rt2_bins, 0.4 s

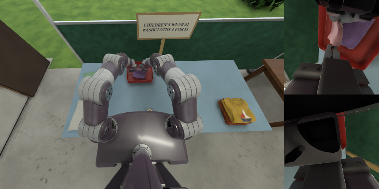R 632 -32 106, 56 12 -82, 83 0 56, 9. L 633 63 106, 57 -2 -82, -82 1 -57, 7. Base. Camera 2 -2 843, 42 -1 -91, -3 -100 0

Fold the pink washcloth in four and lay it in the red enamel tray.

0 109 128 106 128 137 127 242 108 128 106 128 137 128 239 128 128 128
